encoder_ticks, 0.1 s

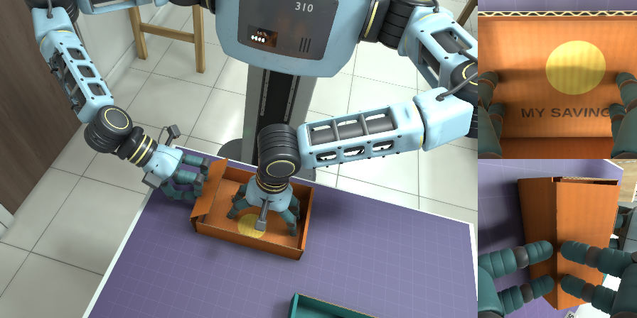R joints 94 57 -113 108 142 -38 -75, 439 -68 52, -1 81 -58, -1 58 81, 6, tips 19 -11 109, 19 11 109, -19 11 109, -19 -11 109. L joints 104 25 -114 102 -81 70 -17, 437 60 13, 0 -1 -100, 0 -100 1, 112, tips 19 66 131, 19 -66 130, -19 -66 130, -19 66 131. Torso joints 596. Base. Camera 787 74 677, -58 -13 -81, -28 96 5
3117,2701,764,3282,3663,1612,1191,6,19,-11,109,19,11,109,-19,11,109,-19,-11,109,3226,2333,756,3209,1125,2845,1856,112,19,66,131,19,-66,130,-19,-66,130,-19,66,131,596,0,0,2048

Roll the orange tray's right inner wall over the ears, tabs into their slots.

3112,2683,770,3280,3665,1625,1200,6,19,-11,108,19,11,109,-19,11,109,-19,-11,109,3217,2330,750,3205,1121,2838,1850,101,18,66,132,19,-60,133,-19,-60,133,-19,62,132,595,0,0,2048
